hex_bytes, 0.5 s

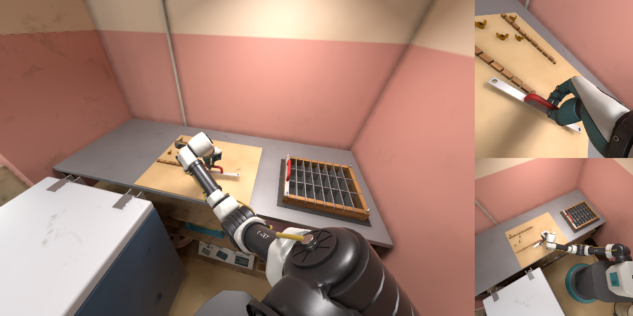R -118 547 604, 0 100 0, 16 0 99, 7, tips 15 35 124, 24 57 125, 7 57 125, -10 41 57, -22 41 52. Base. Head -45 38. Camera 630, 1 64 77, 100 -2 0

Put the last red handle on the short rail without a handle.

7FD800390800800800FFF8008008008008008008008008008008008007F88167EC800800800800800
